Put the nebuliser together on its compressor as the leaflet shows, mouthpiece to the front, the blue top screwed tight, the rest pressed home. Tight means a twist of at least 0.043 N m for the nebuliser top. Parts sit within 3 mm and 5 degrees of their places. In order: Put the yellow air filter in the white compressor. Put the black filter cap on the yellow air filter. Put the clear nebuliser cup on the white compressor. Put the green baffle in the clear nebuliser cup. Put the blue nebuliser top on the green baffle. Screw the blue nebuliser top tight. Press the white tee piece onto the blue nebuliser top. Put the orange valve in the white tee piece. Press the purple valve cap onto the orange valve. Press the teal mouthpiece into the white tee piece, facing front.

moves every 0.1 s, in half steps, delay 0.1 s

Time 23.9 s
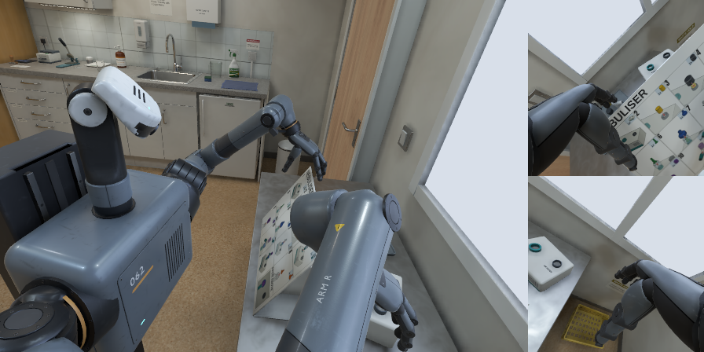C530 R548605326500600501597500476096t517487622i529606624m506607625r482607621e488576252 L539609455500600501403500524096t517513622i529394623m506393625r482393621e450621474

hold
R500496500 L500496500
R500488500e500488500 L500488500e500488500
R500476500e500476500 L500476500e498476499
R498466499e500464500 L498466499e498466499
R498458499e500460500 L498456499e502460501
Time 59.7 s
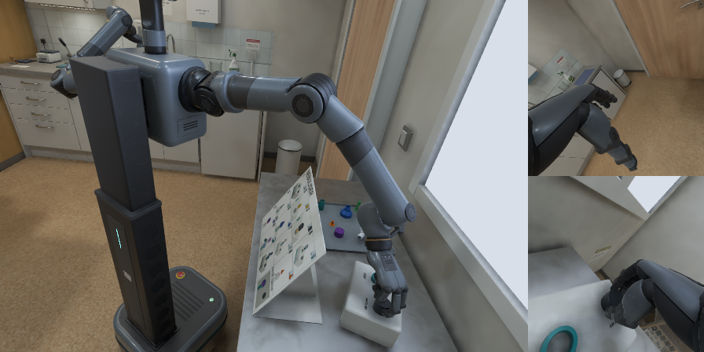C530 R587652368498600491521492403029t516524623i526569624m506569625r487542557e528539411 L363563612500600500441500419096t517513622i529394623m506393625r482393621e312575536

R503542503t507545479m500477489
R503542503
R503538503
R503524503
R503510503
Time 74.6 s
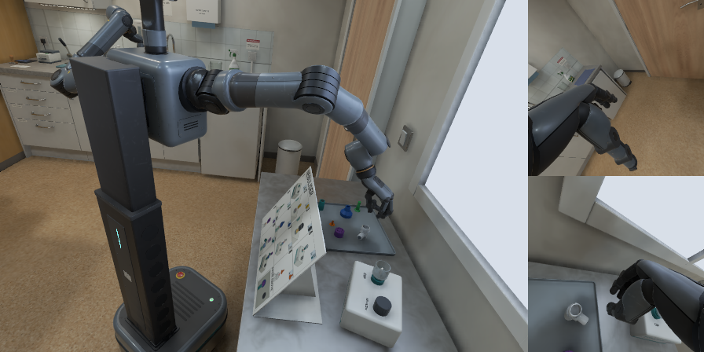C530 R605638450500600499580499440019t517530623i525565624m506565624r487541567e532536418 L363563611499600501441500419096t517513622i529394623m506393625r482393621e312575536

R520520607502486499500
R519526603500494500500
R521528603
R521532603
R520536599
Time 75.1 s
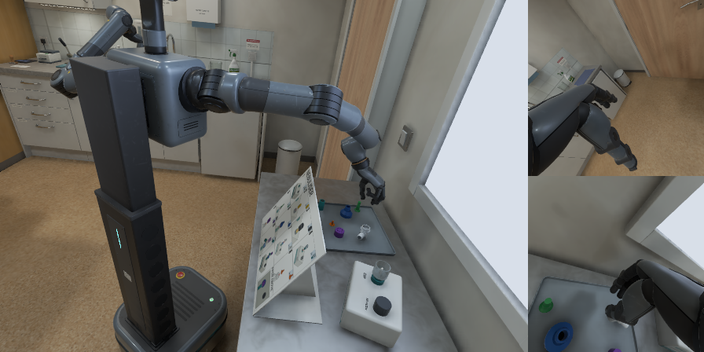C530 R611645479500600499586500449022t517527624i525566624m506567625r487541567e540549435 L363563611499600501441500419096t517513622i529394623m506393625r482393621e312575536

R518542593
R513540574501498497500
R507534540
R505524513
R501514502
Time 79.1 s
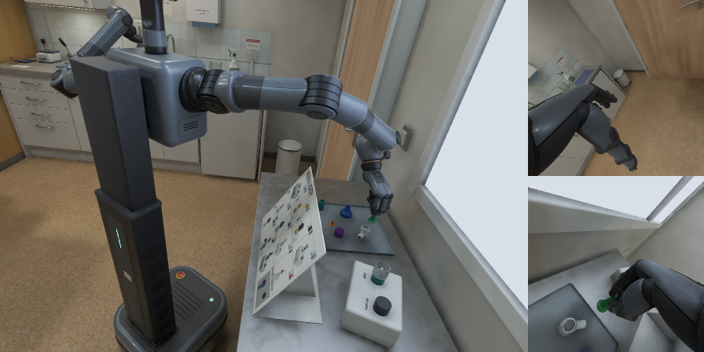C530 R603633441500600500525500403004t517535623i525559625m506553624r487542560e535540423 L363563611499600501441500419096t517513622i529394623m506393625r482393621e312575536

R479472402500532500500
R481474403501532502500
R481476403501532502500
R480478401500532500500
R480482401500534500500
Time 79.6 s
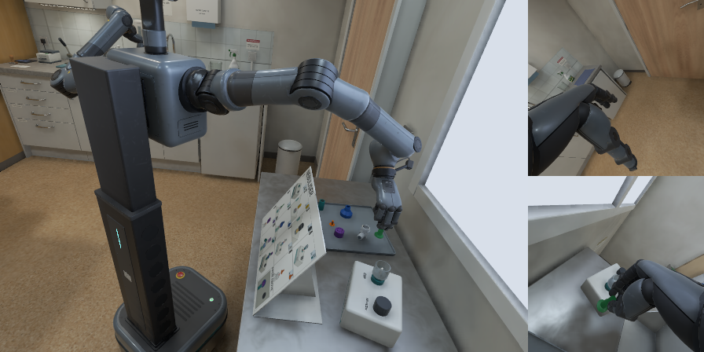C530 R597626415500600500494500400004t517535623i525559625m506553624r487542560e528532414 L363563611499600501441500419096t517513622i529394623m506393625r482393621e312575536

R479486403500534500500
R481496415498532501500
R486504431498528501500
R493514460500520500500
R497518486500510500500
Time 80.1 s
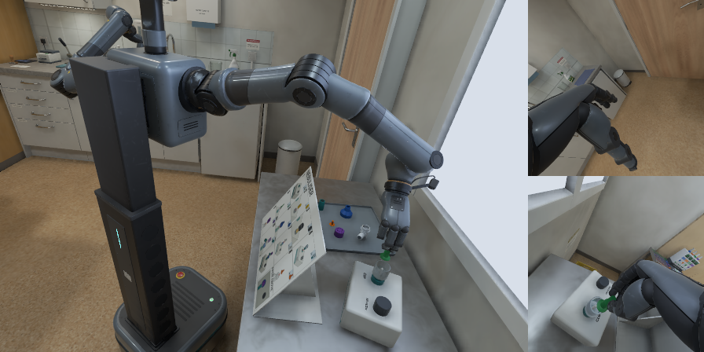C530 R592625392500600500465500406004t517535623i525559625m506553624r487542560e526530412 L363563611500600501441500419096t517513622i529394623m506393625r482393621e312575536

R499514496
R500508500
hold
hold
R500500500
hold
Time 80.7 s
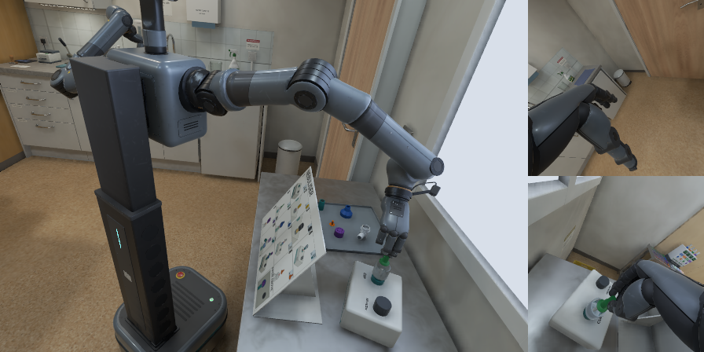C530 R592628391500600500462500407004t517535623i525559625m506553624r487542560e527532412 L363563611499600501441500419096t517513622i529394623m506393625r482393621e312575536

hold
R501510502494500502500
R501520504490500501500
R502526506
R503526501
R500528500
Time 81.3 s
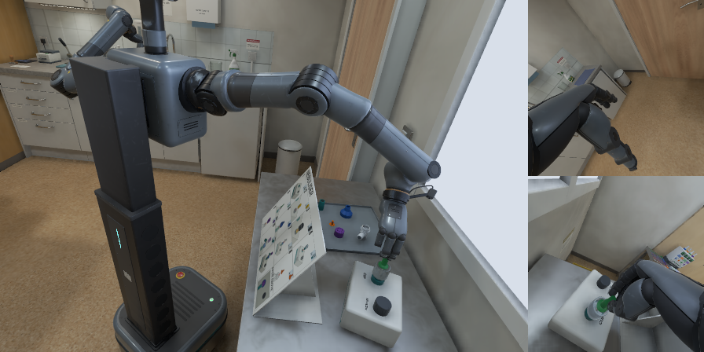C530 R592632391499600496462496407004t517535623i525559625m506553624r487542560e529535413 L363563611499600501441500419096t517513622i529394623m506393625r482393621e312575536

R499526498
R497524499
R500522500
R501514502
hold
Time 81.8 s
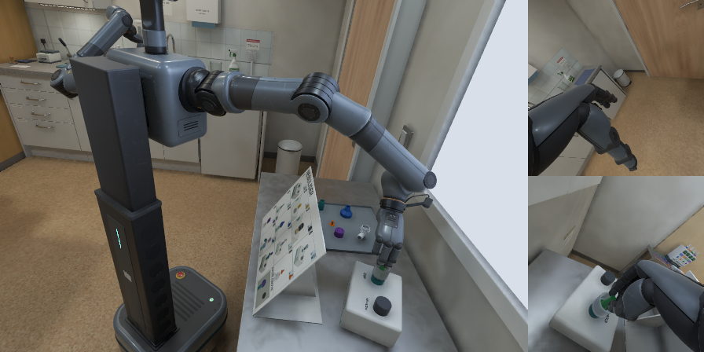C530 R592639391499600496462496407004t517535623i525559625m506553624r487542560e531540415 L363563611499600501441500419096t517513622i529394623m506393625r482393621e312575536

R500500500t502504500
hold
Rt502503499i500496499
Rt500501499i500499500
R500500500t500500499i500501500m500501500
Rt500499500i500501500m500502500
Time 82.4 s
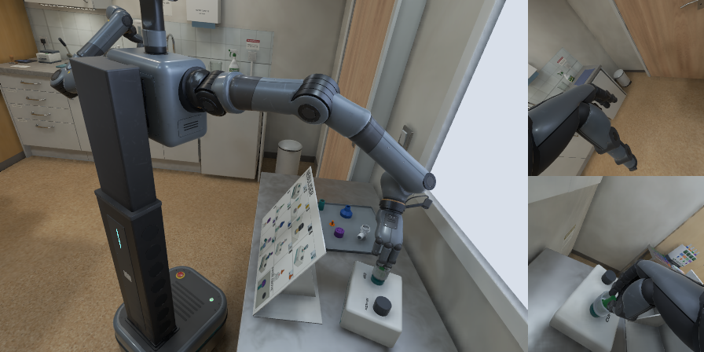C530 R592639391499600496462496407005t517535623i525559625m506553624r487542560e531540415 L363563611499600501441500419096t517513622i529394623m506393625r482393621e312575536

Rt500498500i500502500m500503500
Rt500497500i500503500m500503500
Rt500494500i501505500m500507500r500500501
Rt500494500i501505500m500510501r500499504
Rr500499505
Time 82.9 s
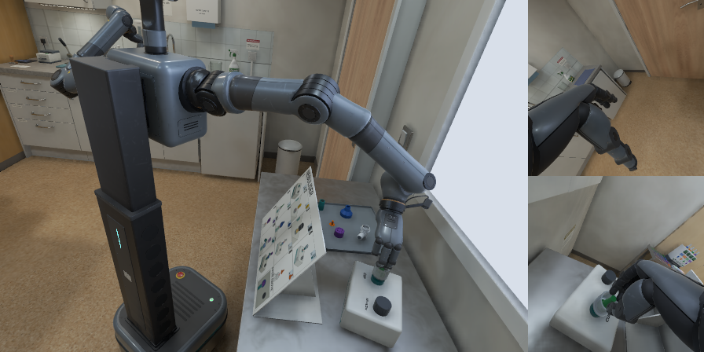C530 R592639391499600496462496407015t517530623i525564625m506559624r487542560e531540415 L363563611499600501441500419096t517513622i529394623m506393625r482393621e312575536

Rr500499505
Rm500502500
Rr500500502
Rr500500501
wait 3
R500496500t500497500i500503499m500503500
R500478500t500495500i500505500m500505500
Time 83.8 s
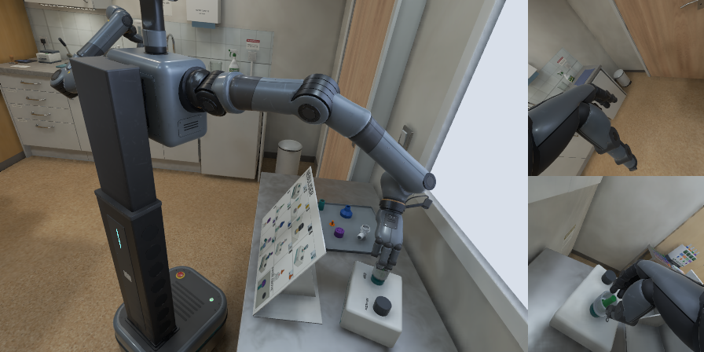C530 R592639391499600496462496407023t516527623i525566625m506566625r487540566e531540415 L363563611499600501441500419096t517513622i529394623m506393625r482393621e312575536

R499460504500498500500
R499462522500488500500
R502474542500476500500i500501500
R507486568501470502500
R509496586501466502500
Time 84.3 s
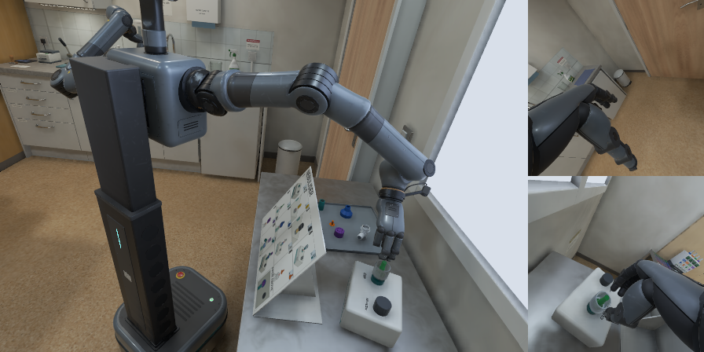C530 R592631396500600496471496404032t516522623i526571625m506571625r487540566e528533413 L363563611499600501441500419096t517513622i529394623m506393625r482393621e312575536

R509506599502464499500
R508510601502464499500
R508512601503466501500
R508516603501464502500
R508520603500464500500e520518527
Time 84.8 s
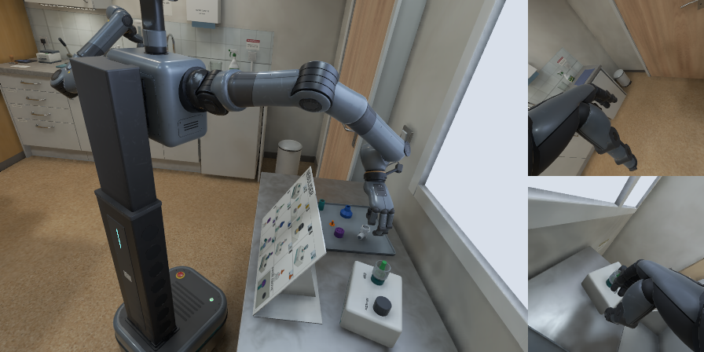C530 R595632422501600497505497400033t516522623i526571625m506571625r487540566e530534415 L363563611499600501441500419096t517513622i529394623m506393625r482393621e312575536

R508522603502466499500
R511522604503464501500
R509526599501464502500
R508528601502464499500
R507530599502464499500
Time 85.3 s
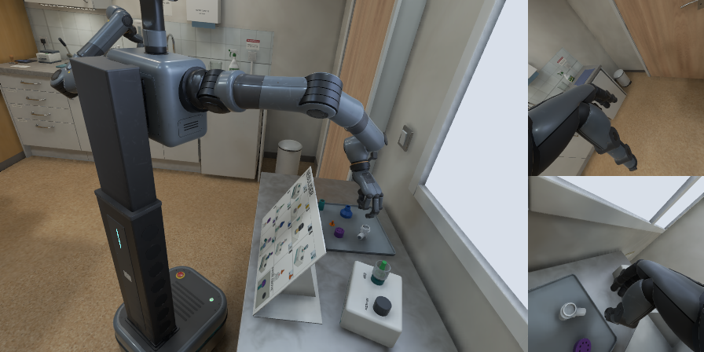C530 R597638451501600498539498408033t516522623i526571625m506571625r487540566e536540424 L363563611499600501441500419096t517513622i529394623m506393625r482393621e312575536

R509530599503464501500
R508532597501466502500
R507538595500464500500
R506540591502464499500
R506540578502466499500
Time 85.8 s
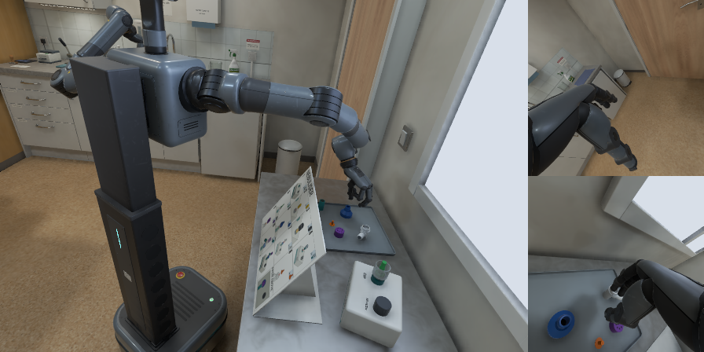C530 R600648478500600499568499426033t516522623i526571625m506571625r487540566e541550436 L363563611499600501441500419096t517513622i529394623m506393625r482393621e312575536

R506542566503468501500
R503536539503476501500
R501528515500486500500
R499516503499494498500
R500508500
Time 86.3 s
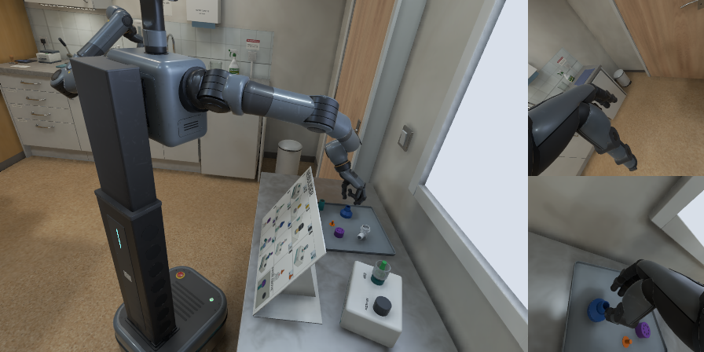C530 R601658493500600500584500446033t516522623i526571625m506571625r487540566e542558445 L363563611499600501441500419096t517513622i529394623m506393625r482393621e312575536

R500504500
hold
hold
hold
hold
R497516499
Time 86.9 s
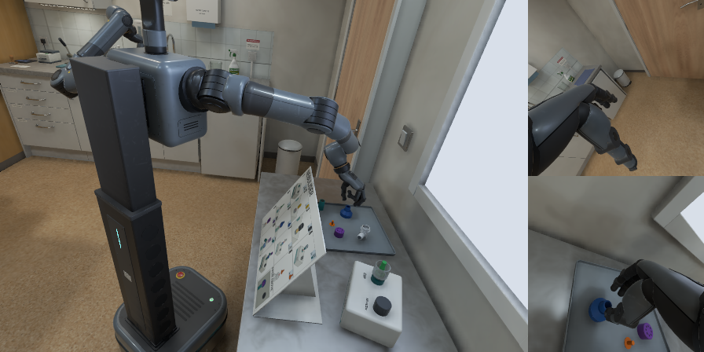C530 R601659493500600500584500446033t516522623i526571625m506571625r487540566e542558445 L363563611499600501441500419096t517513622i529394623m506393625r482393621e312575536

R497534499t500503500i500496500m500497500
R497538499t500505500i499494500m500495500
R500534500m500495500
R499520498t500504500i499494500m500495500
Rt500503500i499494500m500495500
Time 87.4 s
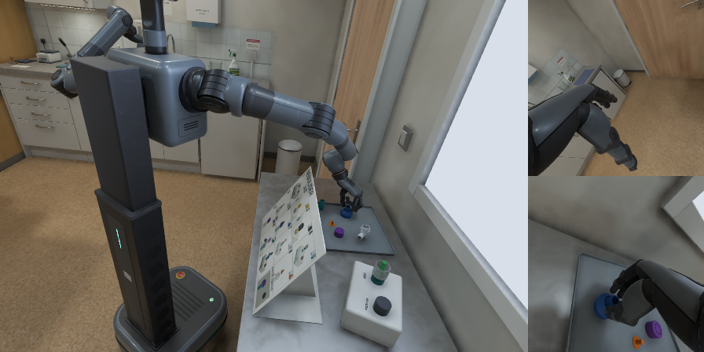C530 R600667493500600500584500446023t516527623i525566625m506566625r487540566e541563448 L364563611499600501441500419096t517513622i529394623m506393625r482393621e312575536

R500498500t500503500i499494500m500495500
Rt500504500i499493499m500495500
Rt500499500i500498499m500495500
Rt501503499i500497499m500499499
R500496500t502511497i500495498m500497498r500500498
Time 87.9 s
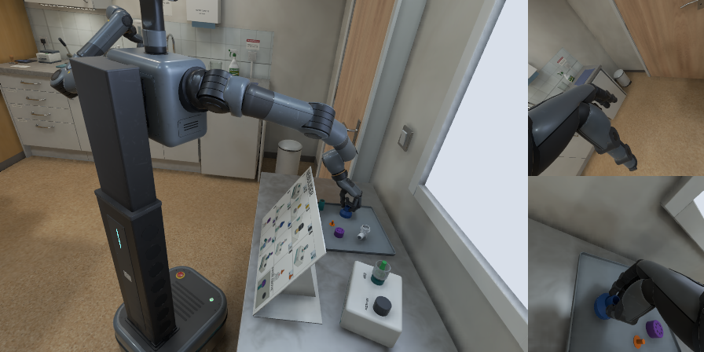C530 R600667493500600500584500446016t516527624i525560625m506560625r487540566e541564448 L363563611499600501441500419096t517513622i529394623m506393625r482393621e312575536

R501480497t502518495i499492498m500495497r500500497
R505462490t501514497i499493498m500495498
R512450468t501512497r500500497
R523446443501500502500r500500497
R527446425
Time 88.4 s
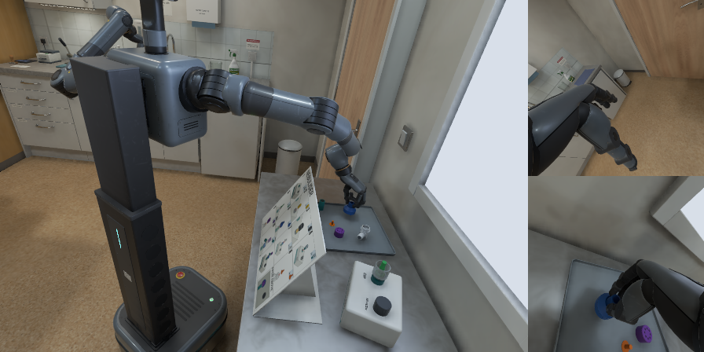C530 R603658488501600500584500446014t517530623i525560625m506561624r487540563e541558443 L363563612499600500441500419096t517513622i529394623m506393625r482393621e312575536

R527448414r500500497
R524450409
R518452407
R514454406r500501498
R511454403
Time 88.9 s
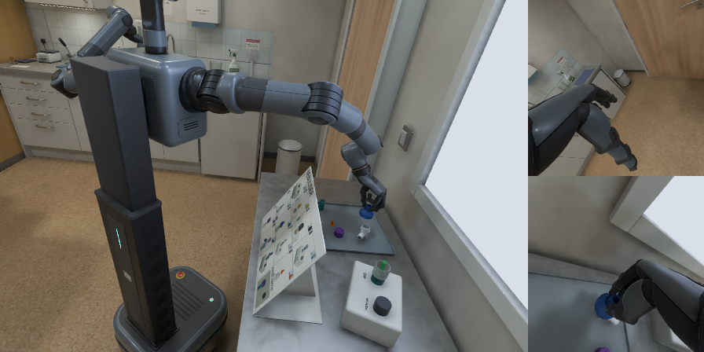C530 R609644464500600500584500446014t517530623i525560625m506561624r487540559e538545427 L364563611499600501441500419096t517513622i529394623m506393625r482393621e312575536

R506456401
R500460403r500501499
R496460402500498500500
R492462399
R487464401
